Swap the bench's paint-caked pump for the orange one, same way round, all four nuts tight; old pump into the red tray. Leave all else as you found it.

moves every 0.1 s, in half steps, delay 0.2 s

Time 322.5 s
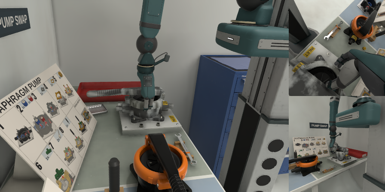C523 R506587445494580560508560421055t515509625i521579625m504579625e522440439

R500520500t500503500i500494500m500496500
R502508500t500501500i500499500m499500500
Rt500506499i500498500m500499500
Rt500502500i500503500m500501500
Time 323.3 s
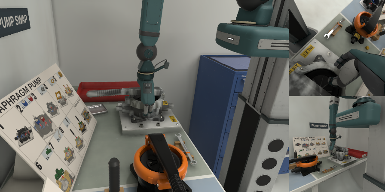C523 R506593444494580560508560421039t515519625i521572625m504573625e519447438

Rt500504500i500495500m500495500
Rt500504500i500498500m500495500
Rt500505500i500501500m500499500
Rt500505500m500501500
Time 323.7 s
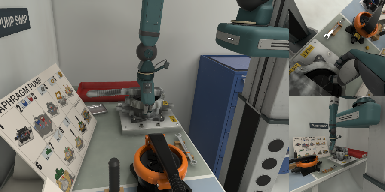C523 R506593444494580560508560421028t515525624i521567626m504568626e519446438

Rt500505500
Rt500505500
Rt500504500
Rt500501500i500498500m500499500
Rt501513495i500490497m500494498
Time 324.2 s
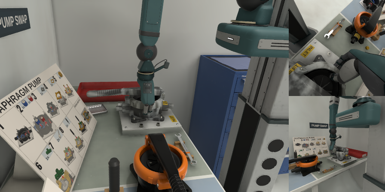C523 R506593445494580560508560421024t516530625i521569626m504569626e519446438

Rt502526489i500482494m500490496
Rt504533484i499477491m501487495
Ri499478492
hold
Rt504530486
hold
R500498498
R500492500
R500484502
R500478504
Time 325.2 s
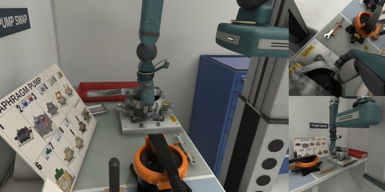C523 R506593445494580560507560420017t516535623i521567625m505567625e519446438

R500474502
R500472498
R500470496
R502468494
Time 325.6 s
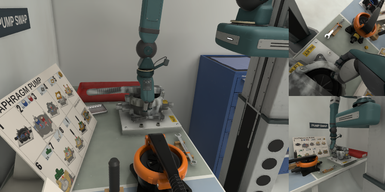C523 R506590446494580560508560420016t516536623i521566625m505567625e520444440

R502468494
R502478494
Rt503526488i499477491m500487494
hold
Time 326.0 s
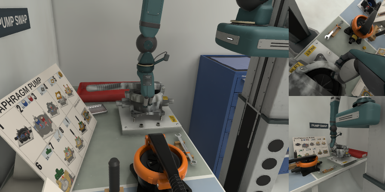C523 R506585446494580560508560420015t516537622i521566625m505566625e522439440

hold
R494486524
R487476548
R477474570
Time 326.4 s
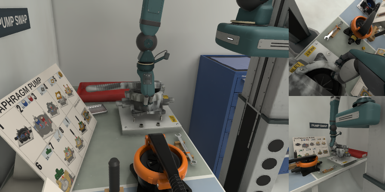C523 R506584446494580560508560421015t516537622i522566625m505567625e523439440

R471474579500500500500
R471480581
R471484583
R473490584
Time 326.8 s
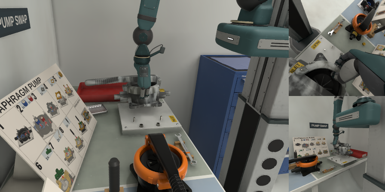C523 R502580458495580560508560420015t515537622i522566625m505567625e524436450

R474492586t505526489
R476496586
R474498586
R473500584
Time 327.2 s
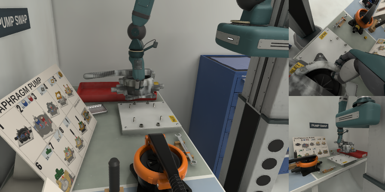C523 R497579474495580560508560420015t515537622i522566625m505567625e524437462

R474500586500502502500
R473502584
R473506584
R473510582
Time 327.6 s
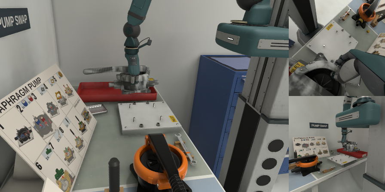C523 R491579494496580560508560420015t516536623i522566625m505567625e524441474

R473514578502502502500
R473526564
R477540546
R486548526
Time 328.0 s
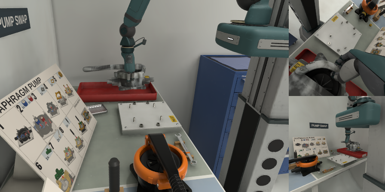C523 R485582512496580559508559420015t516536623i522566625m505567625e524448484

R494550510502500504500
R498542500
R500532496
R500522498
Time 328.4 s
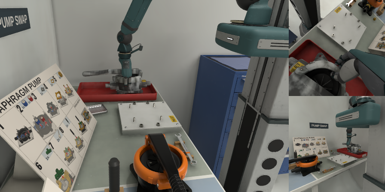C523 R482592519496580559507560420015t516536623i522566625m505566625e522460488

R502518498
R502514500
hold
hold
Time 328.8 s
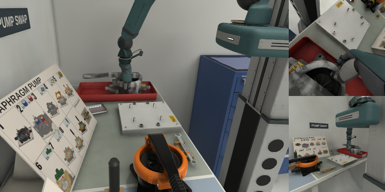C523 R481597519495580560506560421015t516536623i523566625m505566625e521464488

hold
R500506502498500496500t504520492i498481494m500490496
Rt501507498i499494499m500496499
Rt500499500i500501500m500501500
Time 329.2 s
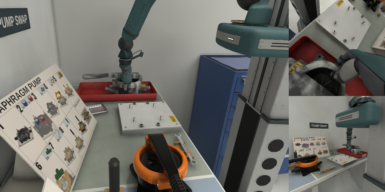C523 R481598519494579561505561421016t516537623i523567625m505567625e521464488

Rt500496500i500502499m500503499
Rt500494500i501503499m500504499
Rt500481501i500510499m500510499
Rt499479501i499511499m500511499
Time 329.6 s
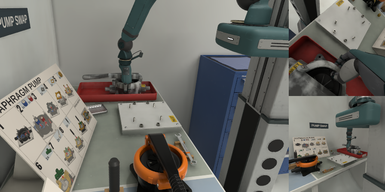C523 R481599519495580560506560421020t516535622i522571625m505570626e521465489

Rt499487501i498507500m499506500
Ri499499500m499499500
Rt500501501i499496501
Rm500497500
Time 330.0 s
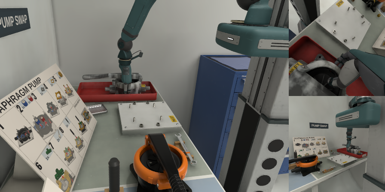C523 R481599519495580560506560420049t515517624i521581625m504580625e521465489

hold
Ri500499500
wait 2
R500490498
R502478498
R500462498
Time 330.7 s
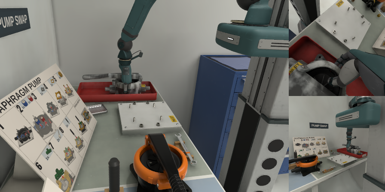C523 R481599519496580560506560420044t515518625i521576626m504576625e521465489

R500452496
R500436494
R500426494
R500414492
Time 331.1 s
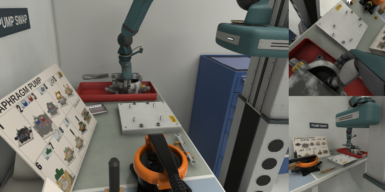C523 R482592518495580560506560420044t515518625i521576626m504577625e522459488

R502410490
R500424492
R500448494
R500474498
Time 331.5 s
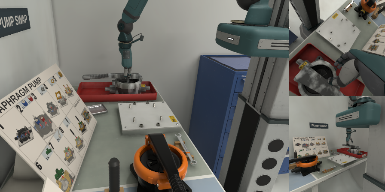C523 R482575516495580560506560420044t515518625i521576626m504576625e526445484

hold
hold
R500500500
hold
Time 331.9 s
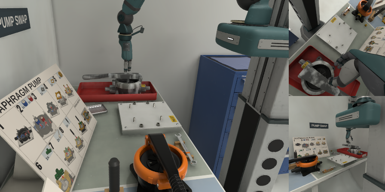C523 R482568516495580560506560420044t515518625i521576626m504576625e529440483

hold
R502500474
R505500446
R510500414
R514500396
R514500386
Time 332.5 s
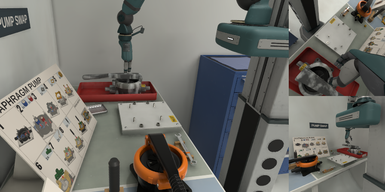C523 R482568511496580560506560420044t515518625i521576626m504576625e528438480

R514502384
R514502384
R514502384
R514500386
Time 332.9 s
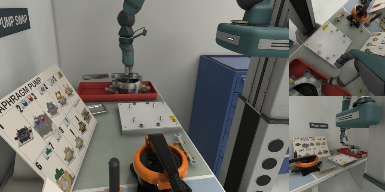C523 R485568488495580560506560420044t515518625i521576626m504576625e527434468

R514500386
R514502386
R514502384
R514502384
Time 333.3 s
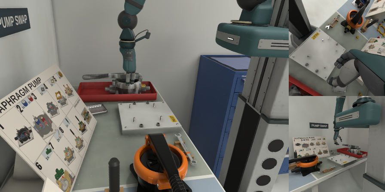C523 R488568464495580560506560420044t515518625i521576626m504576625e527431454

R514500384
R514500386
R512500386
R512502384
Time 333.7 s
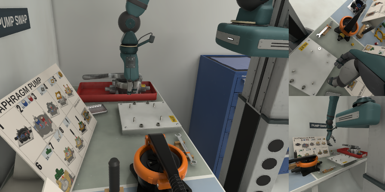C523 R491569440496580560506560420044t515518625i521576626m504576625e528431438

R512502384
R514502384
R514500384500502500500
R512502386500506500500
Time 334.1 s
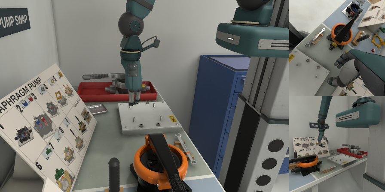C523 R494569416496580560506560420044t515518625i521576626m504576625e531433424

R512504388500514500500
R506510398500538500500
R502518412500564502500
R499522432500580502500
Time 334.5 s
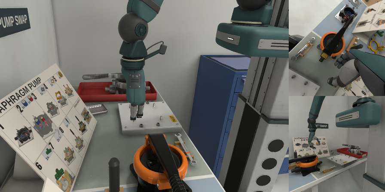C523 R497569392499580561503561420044t515518625i521576626m504576625e535437411

R497522448498586502500
R495522458500588502500
R497522460500586500500
R499522458500586500500
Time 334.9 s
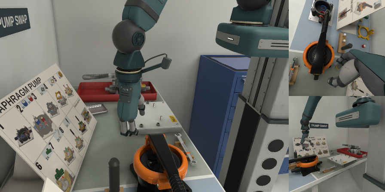C523 R498573376529579553463561430044t515518625i521576626m504576625e535445404

R499520460500584502500
R501516470498568502500
R502512480498548502500
R502506490500524500500
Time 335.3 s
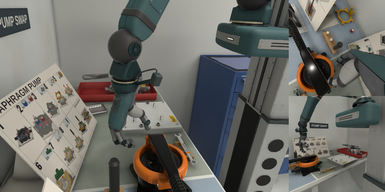C523 R499578366555579527429561465044t515518625i521576626m504576625e533450401

R500502496500508500500
hold
hold
hold
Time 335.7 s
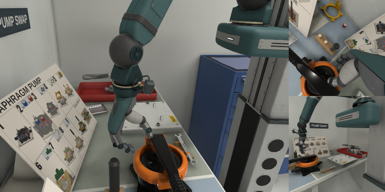C523 R499579363559579515423561481044t515518625i521576626m504576625e534452400

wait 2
R500512500
R502528500
R502546498
R500556498
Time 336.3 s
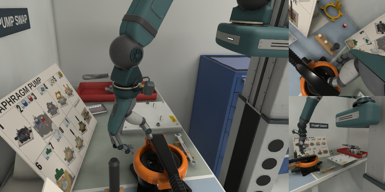C523 R499581363559580515423560481044t515518625i521576626m504576625e533452400

R500552500
R500542500
R500536500
R500534500
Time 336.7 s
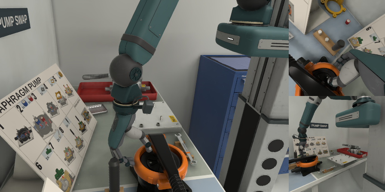C523 R500591363559579515423561481044t515518625i521576626m504576625e532460398

R500532500
R500530500
R500520502
hold
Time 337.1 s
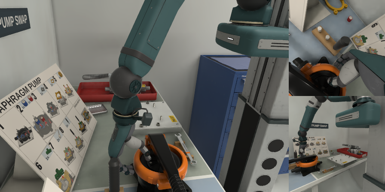C523 R499597363559580515423561481044t515518625i521576626m504576625e530467397

hold
R500500500
Rt500505500i500495500m500495500
hold
Rt500505500i500495500m500495500
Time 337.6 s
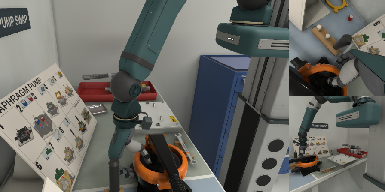C523 R499600363559580515423560481044t515518625i521576626m504576625e530469397

Rt500505500i500494500m500495500
Rt500505500i500495500m500495500
Rt500505500i500494500m500495500
Rt500505500i500499500m500495500
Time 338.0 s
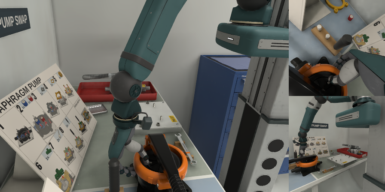C523 R499600363559580515423560481033t515523625i521570626m504571625e530469397

Rt500505500m500501500
Rt500505500m500501500
Rt500505500
Rt500506498i500494498m500496499
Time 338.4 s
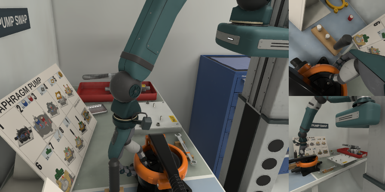C523 R499600363559580515423560481024t516530625i521568626m504568626e530469397

Rt501519493i500484495m500492497
Rt503530486i499477492m501487495
Rt504533485i499475491m501487495
R500498500t503531485
Rt503530486
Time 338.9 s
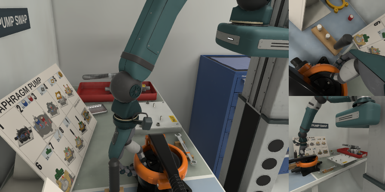C523 R500600363559580515423560481018t516534623i521566625m504567625e530469397

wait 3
R498482506500502502500
R498466516500504502500
R493454544500510500500
R491452574500518500500t503527488i498475490m500487495
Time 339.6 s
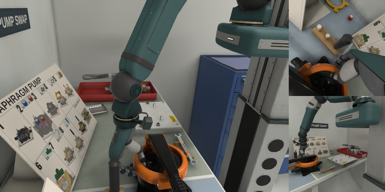C523 R500599363559580514422560481017t516535623i522566625m505567625e530468397

R488448588500522498500
R490450592502524498500
R490456594502526498500
R492462600502530496500
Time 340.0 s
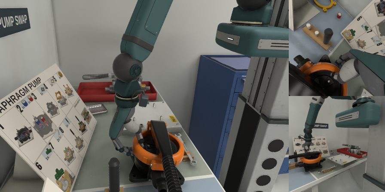C523 R498591376559581507420559490015t516536623i524566625m505567625e528456405

R492468606502536496500
R496472610502540496500
R498476612500544496500
R500478612500544498500
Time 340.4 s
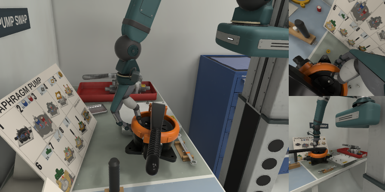C523 R496583395559581494420559507015t516536623i524565625m505567625e526445418

R502480616500546498500
R504486616500548496500
R506492616500548496500
R506496612500548496500
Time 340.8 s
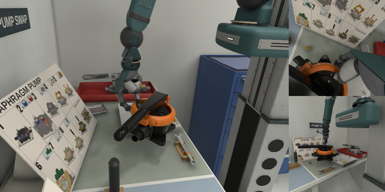C523 R496579418553581475426559532015t516536623i524565625m505567625e524438433

R508496610500548496500
R510496606500546498500
R512498598500542498500t504527488m500486494
R514498592500540498500
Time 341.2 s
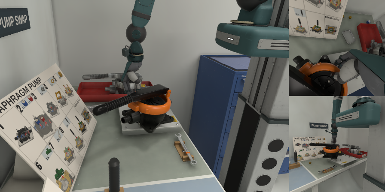C523 R496578440542580458442559555015t516536623i524565625m505567625e524436450

R512498588500538498500
R511498584500536498500
R511498580500534498500
R513498576500534498500
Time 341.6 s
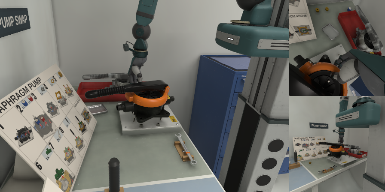C523 R498578459528580448460559570015t517536623i524565625m505566625e525435464

R511498560500528498500
R507498542500520498500
R502498520
hold
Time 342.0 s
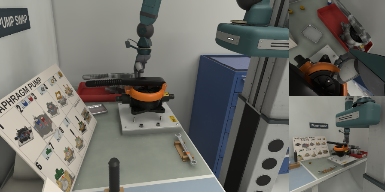C523 R500579474515580442478560577016t517536623i524565625m505566625e528435474

R500496500
R500496502498500498500
hold
hold
